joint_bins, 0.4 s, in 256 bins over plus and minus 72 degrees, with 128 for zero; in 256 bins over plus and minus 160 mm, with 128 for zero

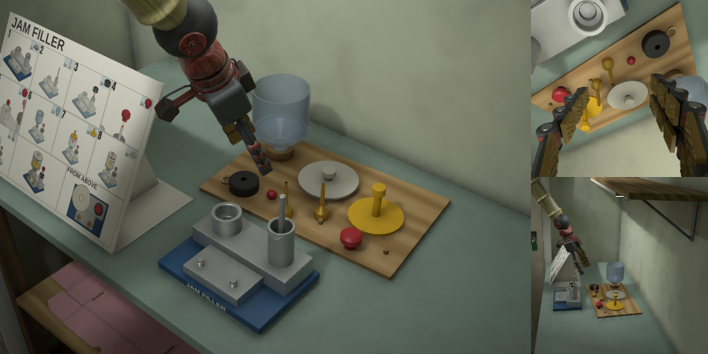R joints -3 25 45 73 21 13 -8, 750 60 181, 41 10 -91, 12 98 17, 74. Torso joints 408. Camera 282 -686 810, 44 66 -62, 83 -55 0

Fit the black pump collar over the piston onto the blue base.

123 140 122 116 105 144 87 144 128
